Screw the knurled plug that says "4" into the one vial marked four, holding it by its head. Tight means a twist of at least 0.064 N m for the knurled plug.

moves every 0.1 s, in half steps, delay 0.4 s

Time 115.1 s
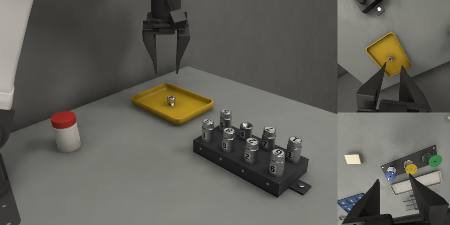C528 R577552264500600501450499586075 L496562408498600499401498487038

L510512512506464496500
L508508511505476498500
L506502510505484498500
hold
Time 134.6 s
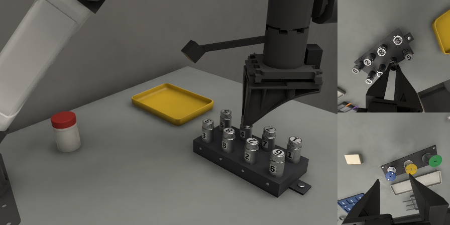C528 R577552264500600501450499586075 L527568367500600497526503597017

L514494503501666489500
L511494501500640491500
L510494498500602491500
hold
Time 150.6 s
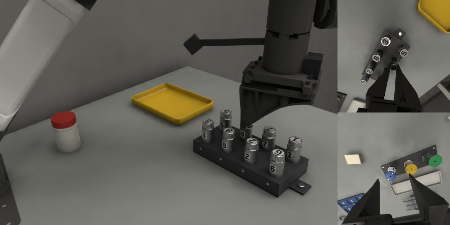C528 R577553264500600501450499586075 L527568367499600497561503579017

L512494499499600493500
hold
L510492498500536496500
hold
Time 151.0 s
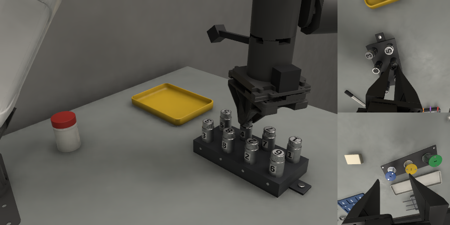C528 R577553264500600501450499586075 L527568368500600497599501516017

L509492500500510496517
L506494501500500496500
L504494500500488496500
L493496496501458498500
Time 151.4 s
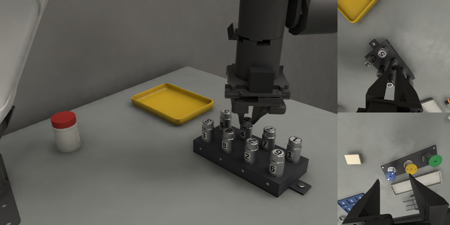C528 R577553264500600501450499586075 L527568368499600497600501491017

L481496493501424498500
L479496492500384500500
L484496492499352502500
L493498492498328504500
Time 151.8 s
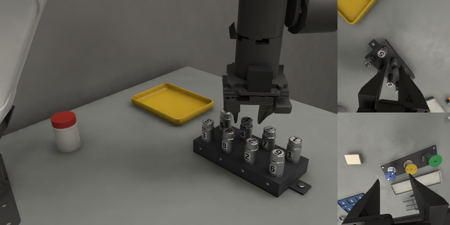C528 R577553264500600501450499586075 L527568368500600497600500493034

L495500488496316507500
L495502488496308509500
L496502487495306511500
L498502486494304513500
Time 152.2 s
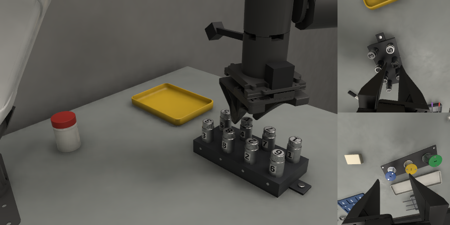C528 R577553264500600501450499586075 L527567367503600497589499545034

L502500487494304513500
L504500488494302513500
L507500490495302511500
L509500491495302511500
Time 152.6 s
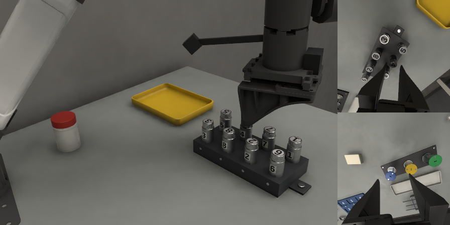C528 R577553264500600501450499586075 L528567368504600497526502597034

L513500496496304509500
L514496498496304507500
L515496501498308504500
L514496503501322503500
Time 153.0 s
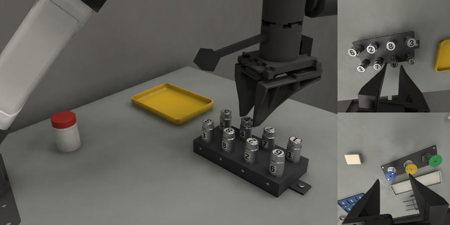C528 R577553264500600501450499586075 L529568368501600497442503581034

L513498504502344501500
L514498507503378499500
L513498506502410496479
L513498506502442496500
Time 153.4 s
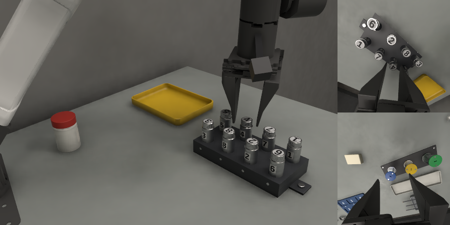C528 R577553264500600501450499586075 L527568367498600496401499510034

hold
hold
L502498501501494498494
L493498496501520498494
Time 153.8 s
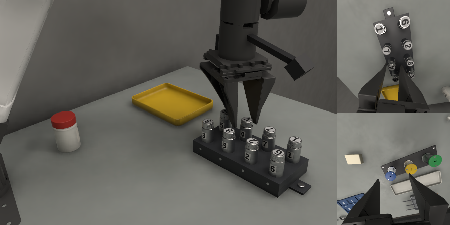C528 R577553264500600501450499586075 L528568368500600497408499461017

L484496492502550496500
L481498493502588496500
L480498495502618496500
L481498497502640496500
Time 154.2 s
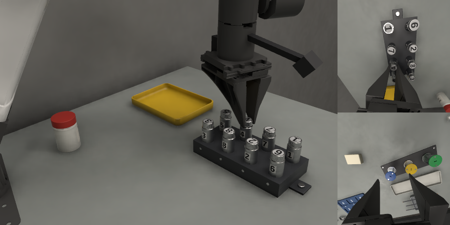C528 R577553264500600501450499586075 L528568368501600497410499456016

L482498500501654498500
L484498501501660498500
L485498504503664499500
L488498505503664499500
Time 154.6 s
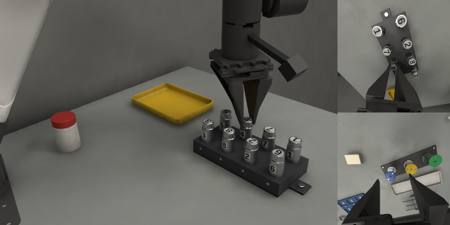C528 R577553264500600501450499586075 L528568367503600497400503494016

L490496506501662498500
L494496508501662498500
L498496508501662498500
L502496510502662496500
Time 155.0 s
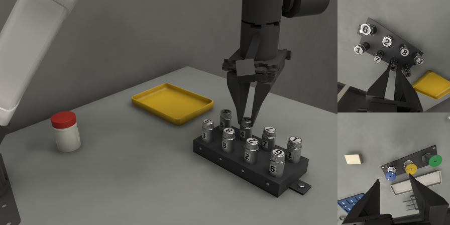C528 R577553264500600501450499586075 L528568367502600498421503561016

L506496510500662496500
L509496509501660494500
L513494509501660494500
L515494510500662491500
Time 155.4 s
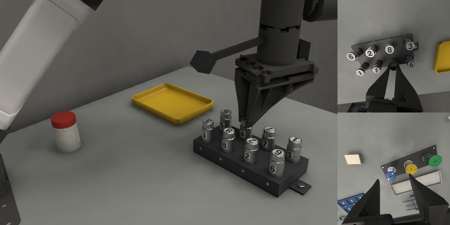C528 R577553264500600501450499586075 L527568367501600497480503598016

L516494508500660491500
L517494506500656491500
L518494504500650491500
L516494504500636491500
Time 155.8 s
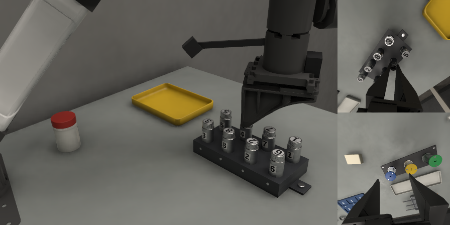C528 R577553264500600501450499586075 L527568367499600497549503587016

L513494502500620491500
L511494501500600491500
L509494500501580494500
L509492500501556494500
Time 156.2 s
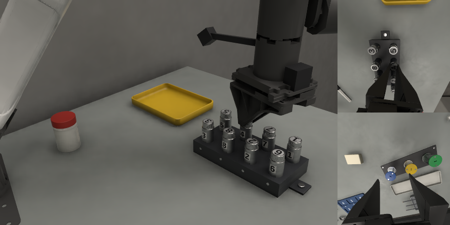C528 R577553264500600501450499586075 L527568368499600497592502539016

hold
hold
hold
hold
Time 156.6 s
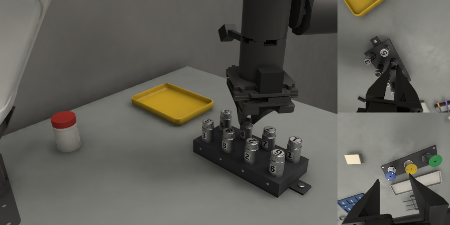C528 R577553264500600501450499586075 L527569368500600497600500501017

L504494500501504498517
L504494500501500498500
L504494500501498498500
L502490501
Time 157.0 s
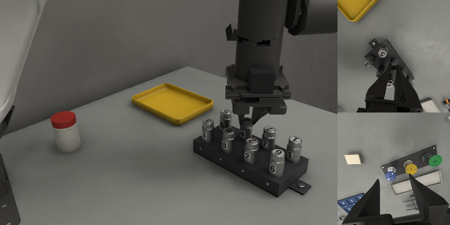C528 R577553264500600501450499586075 L527568368500600496600500494016

L499464502
L499432502
L496410503
L488406501
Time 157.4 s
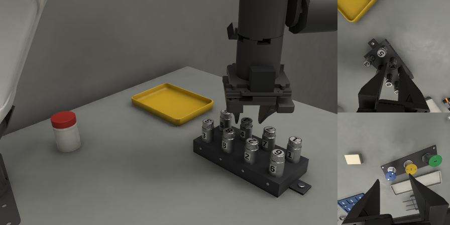C528 R577553264500600501450499586075 L528568368501600497600499494033

L478426500500498504500
L473448500500498504500
hold
hold
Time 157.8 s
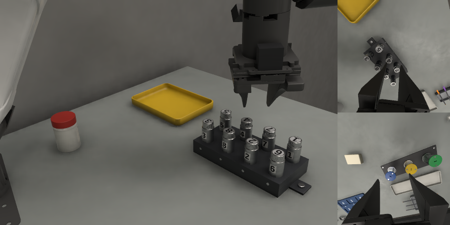C528 R577553264500600501450499586075 L531557368506600497600494494033

L491490500
hold
hold
hold
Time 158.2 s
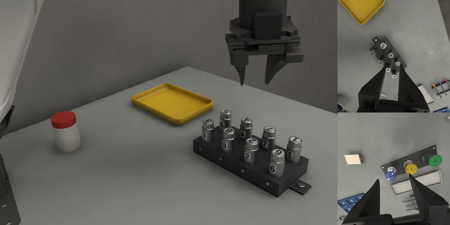C528 R577553264500600501450499586075 L529551368504600497600496494033

hold
hold
hold
hold
